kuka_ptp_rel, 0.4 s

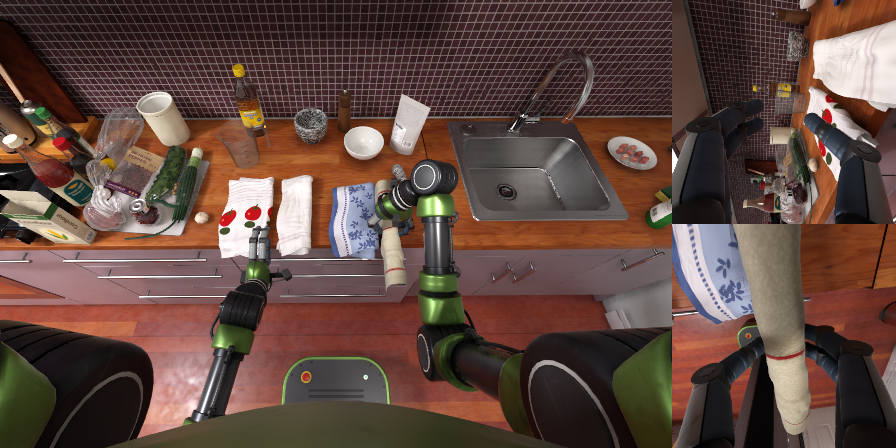R joints -3 7 113 39 -112 110, 483 -149 1033, 2 -7 -100, 0 -100 7, 33, tips 0 -26 145, 12 23 147, -12 25 147. L joints -10 -34 124 -10 -46 14, 460 193 1032, 100 0 -8, -8 0 -100, 45, tips 0 32 145, 12 -30 147, -12 -30 147. Torso joints 747. Base. Head 0 60. Camera 99 -1 1736, 50 0 -87, 0 -100 0

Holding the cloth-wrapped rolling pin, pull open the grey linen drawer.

R: PTP_REL {A1 0.03, A2 0.05, A3 -0.10, A4 0.01, A5 0.01, A6 -0.04}
R: GRIP(18.3)
L: PTP_REL {A1 -0.03, A2 0.07, A3 -0.04, A4 -0.03, A5 -0.05, A6 0.03}
L: GRIP(44.3)
SET_base({forward -12.7, left 10.5, turn_left 0.00})
